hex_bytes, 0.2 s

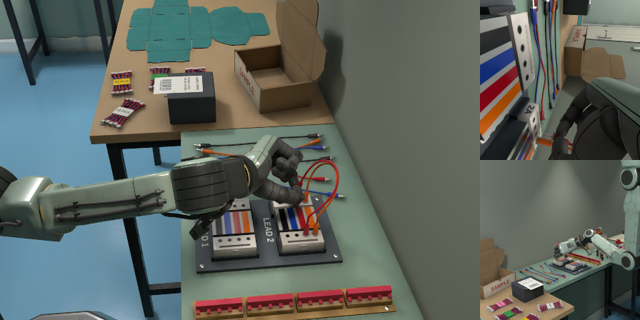R 114 563 610, 82 56 11, -10 -5 99, 0, tips 23 44 129, 25 65 131, 9 54 76, -14 51 68. Base. Camera 633, 0 64 77, 100 -1 0

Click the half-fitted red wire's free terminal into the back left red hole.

8087FE81A80D7AB7DEFF7800800800800800800800800800800800800800800800
